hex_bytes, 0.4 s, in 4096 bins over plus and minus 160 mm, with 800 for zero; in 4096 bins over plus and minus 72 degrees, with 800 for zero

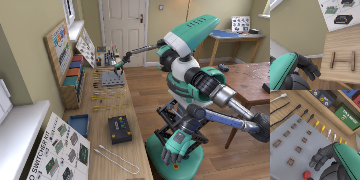R -151 756 1478, 0 100 0, -98 0 -18, 21, tips 15 29 124, 24 65 125, 7 65 125, -10 40 66, -21 39 59. L 149 600 421, -1 100 -1, 71 1 70, 25, tips 15 -27 125, 24 -67 126, 6 -67 126, -10 -41 66, -21 -39 60. Base. Camera 805, 0 54 84, 100 -1 0

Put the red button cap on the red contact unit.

80A7F88BE7EC802800CA2800800800800800800800800800800800800800800800800800800800800800BDA800800800800800800800800800800800800800800800800800800
